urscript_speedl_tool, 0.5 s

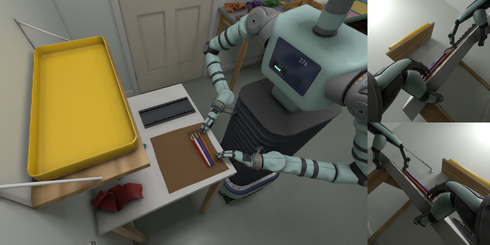R 126 719 489, -41 71 -57, -42 -71 -57, 60, tips 13 3 105, 18 76 105, 3 76 105. L 189 718 338, -70 71 8, 70 71 -8, 60, tips 13 -3 104, 18 -76 105, 3 -76 105. Base. Camera 709, 2 80 59, 100 -3 0

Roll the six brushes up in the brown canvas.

speedl(in_tool([-0.001, -0.003, 0.004, 0.00, 0.00, 0.00]), a=5) # right
rq_move(64) # right
set_thumb([0.000, 0.000, 0.000]) # right
set_index([0.000, 0.000, 0.000]) # right
set_middle([0.000, 0.000, 0.000]) # right
speedl(in_tool([0.000, 0.004, 0.006, 0.00, 0.00, 0.00]), a=5) # left
rq_move(66) # left
set_thumb([0.000, 0.000, 0.000]) # left
set_index([0.000, 0.000, 0.000]) # left
set_middle([0.000, 0.000, 0.000]) # left
set_base([0.000, 0.000, 0.000])
